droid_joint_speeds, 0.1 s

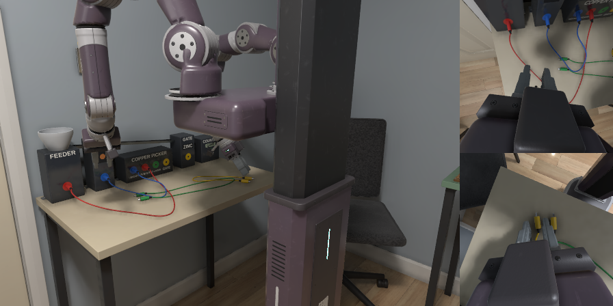R joints -2 75 12 94 147 -33 0, 299 -247 38, -47 -31 -83, -56 83 1, 26. L joints 31 21 61 99 -49 -36 -2, 395 275 163, 54 -19 -82, -33 -94 0, 27. Torso joints 798. Base. Camera -561 684 455, 69 -68 -26, -70 -71 0

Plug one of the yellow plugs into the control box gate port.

[0.01, 0.19, 0.01, -0.17, -0.04, 0.02, 0.03, 0.72, 0.00, 0.00, 0.00, 0.00, 0.00, 0.00, 0.00, 0.72, 0.000, 0.000, 0.000, 0.00]
